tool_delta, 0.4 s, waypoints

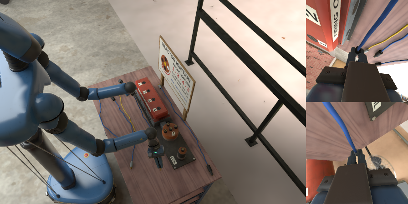R 59 1415 552, 26 79 -56, 96 -27 7, 11. L -160 1410 1127, -11 85 52, -76 27 -60, 14. Base. Camera 2319, 1 81 59, 100 -1 0

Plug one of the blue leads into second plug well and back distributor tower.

R545545426511528539490 L508465452493525458486 B500500500
